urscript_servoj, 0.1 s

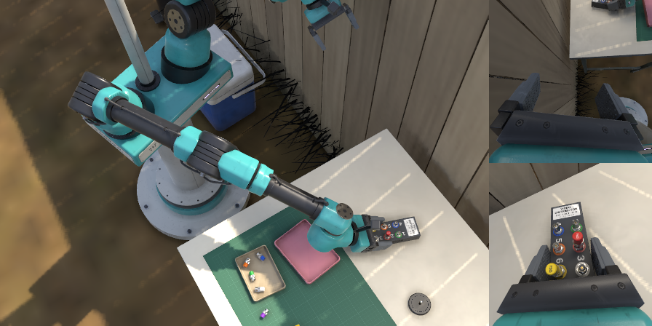R joints -10 79 36 47 32 98, 917 48 25, 55 69 -47, 78 -62 0, 64. L joints -1 -2 132 -66 14 -160, 523 331 336, 68 -4 -73, -40 -85 -33, 94. Camera 1122 -541 1585, -37 29 -88, 74 67 -10
servoj([-0.1799, 1.3722, 0.6301, 0.8148, 0.5516, 1.7184]) # right
rq_move(82) # right
servoj([-0.0161, -0.0402, 2.3054, -1.1486, 0.2498, -2.7861]) # left
rq_move(0) # left

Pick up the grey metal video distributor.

servoj([-0.1799, 1.3724, 0.6293, 0.8134, 0.5526, 1.7208]) # right
rq_move(201) # right
